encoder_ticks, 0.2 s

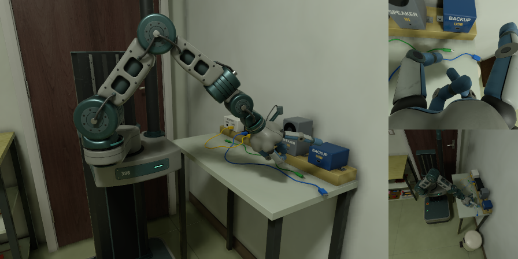R joints 27 -94 31 106 -7 2 114, 385 453 87, 14 64 -75, 75 -57 -35, 19, tips 0 -45 157, 118 0 143, 0 -7 143, 24 0 99. Torso joints 552. Base. Camera 943 -166 421, -85 44 -28, 46 89 -1
2353,980,2403,3255,1966,2073,3346,19,0,-45,157,118,0,143,0,-7,143,24,0,99,552,0,0,2048

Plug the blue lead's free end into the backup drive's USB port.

2313,938,2428,3254,2082,2032,3479,19,0,-45,157,118,0,143,0,-7,143,23,0,99,552,0,0,2048
